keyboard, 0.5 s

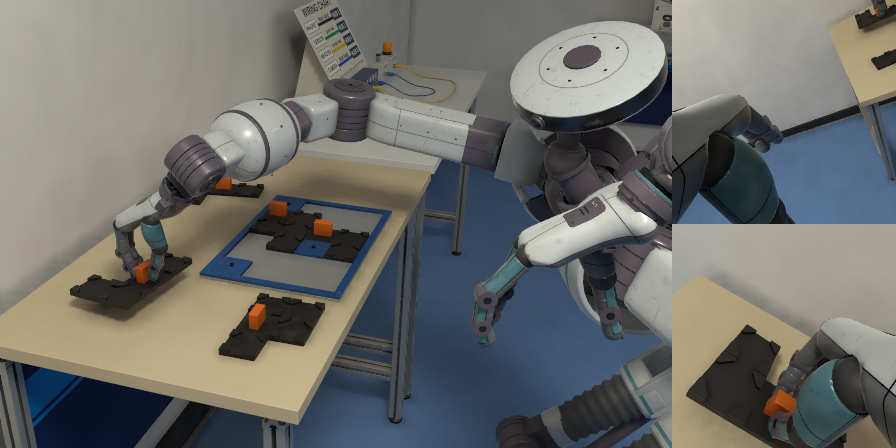R -351 691 1262, 0 100 0, -92 0 40, 13, tips 22 40 153, 30 74 155, 6 73 155. L 246 456 717, 0 100 0, 100 0 0, 119, tips 21 14 152, 30 -130 154, 6 -130 154. Base. Camera 761, 1 42 91, 100 -2 0

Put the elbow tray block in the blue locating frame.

R> d84 r26 w64 e30 x13
